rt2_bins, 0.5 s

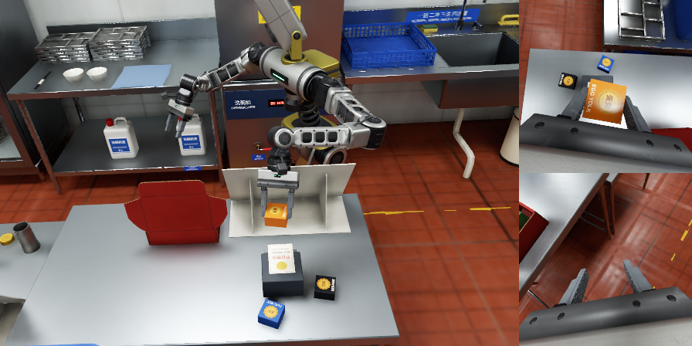R 496 -215 954, 53 11 -84, 21 -98 0, 63. L 488 523 1058, 35 38 -85, 72 -69 -1, 59. Base. Camera 964 1239 1867, -41 -68 -61, -84 54 -5

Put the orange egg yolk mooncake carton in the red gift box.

0 128 128 128 128 128 128 108 172 57 177 129 127 90 140 128 128 128
